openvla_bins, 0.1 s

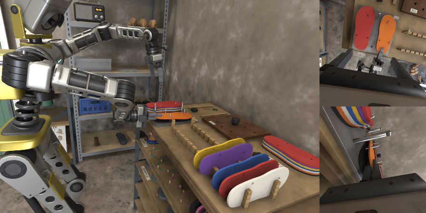R -3 51 997, 95 3 30, 13 -94 -32, 3. L -17 -155 987, 13 90 42, 37 35 -86, 110. Base. Camera 439, 7 -94 -35

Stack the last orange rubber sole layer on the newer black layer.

128 128 128 128 128 128 0 128 128 128 128 128 128 255 128 128 128
